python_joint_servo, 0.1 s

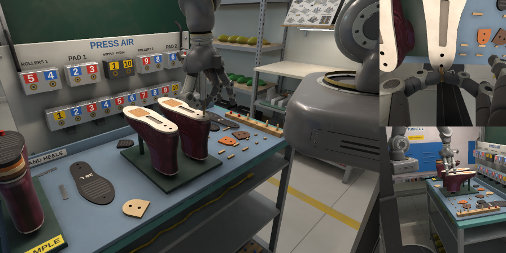R joints 2 14 -5 135 -13 37 96, 420 -59 228, -2 -6 -100, -33 -94 6, 1, tips 0 -15 157, 30 95 176, 0 10 159, -30 94 176. Torso joints 850. Base. Camera 108 547 479, 47 -78 -42, -86 -51 -2
arm.servo_j([0.033, 0.245, -0.091, 2.358, -0.232, 0.642, 1.680])
arm.gripper.move(0.001)
arm.move_thumb(0.000, -0.015, 0.157)
arm.move_index(0.030, 0.095, 0.176)
arm.move_middle(0.000, 0.010, 0.159)
arm.move_ring(-0.030, 0.094, 0.176)
torso.move(0.850)
base.move(0.000, 0.000, 0.000)

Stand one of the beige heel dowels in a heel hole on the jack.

arm.servo_j([0.037, 0.253, -0.092, 2.355, -0.229, 0.637, 1.677])
arm.gripper.move(0.000)
arm.move_thumb(0.000, 0.001, 0.147)
arm.move_middle(0.000, -0.015, 0.143)
